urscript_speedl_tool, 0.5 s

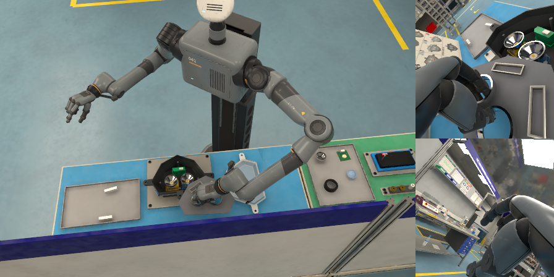R -606 1213 944, -47 62 -63, -37 -79 -50, 44, tips 17 5 124, 27 87 125, 6 44 75, -13 40 67. L -34 1342 624, -2 100 -1, 100 2 3, 17, tips 16 -30 123, 25 -64 124, 6 -64 124, -13 -42 57. Base. Camera 2322, -2 82 57, 100 2 0

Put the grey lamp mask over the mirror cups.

speedl(in_tool([0.000, 0.000, 0.000, 0.00, 0.00, 0.00]), a=5) # right
rq_move(139) # right
set_thumb([0.000, 0.000, 0.000]) # right
set_index([0.000, 0.000, 0.000]) # right
set_middle([0.000, 0.000, 0.000]) # right
set_ring([0.000, 0.000, 0.000]) # right
speedl(in_tool([0.126, -0.121, -0.009, 0.00, -0.01, -0.04]), a=5) # left
rq_move(248) # left
set_thumb([0.002, 0.000, 0.000]) # left
set_index([0.000, 0.000, 0.000]) # left
set_middle([0.000, 0.000, 0.000]) # left
set_ring([0.000, 0.000, 0.000]) # left
set_base([0.000, 0.000, 0.000])
